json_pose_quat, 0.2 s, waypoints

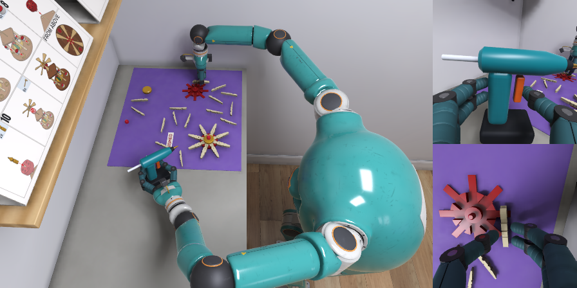R 584 -496 28, 1 -1 -100, 24 -97 2, 17, tips 0 -17 145, 12 17 146, -12 17 146. L 630 28 115, 67 -74 -8, -74 -67 -1, 46, tips 0 33 146, 12 -31 147, -12 -31 147. Base. Camera 311 537 1067, 11 -56 -82, -98 -19 -1
{"right": {"position": [0.584, -0.496, 0.028], "rotation": [0.007, 0.993, 0.119, 0.003], "gripper": 0.017, "thumb": [0.000, -0.017, 0.145], "index": [0.012, 0.017, 0.146], "middle": [-0.012, 0.017, 0.146]}, "left": {"position": [0.630, 0.028, 0.115], "rotation": [0.269, 0.671, -0.302, 0.621], "gripper": 0.046, "thumb": [0.000, 0.033, 0.146], "index": [0.012, -0.031, 0.147], "middle": [-0.012, -0.031, 0.147]}, "base": [0.000, 0.000, 0.000]}

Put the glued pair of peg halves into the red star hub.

{"right": {"position": [0.584, -0.496, 0.022], "rotation": [0.007, 0.993, 0.115, 0.003], "gripper": 0.010, "thumb": [0.000, -0.014, 0.145], "index": [0.012, 0.013, 0.146], "middle": [-0.012, 0.013, 0.146]}, "left": {"position": [0.629, 0.027, 0.115], "rotation": [0.269, 0.672, -0.297, 0.623], "gripper": 0.031, "thumb": [0.000, 0.027, 0.145], "index": [0.012, -0.025, 0.146], "middle": [-0.012, -0.027, 0.146]}}
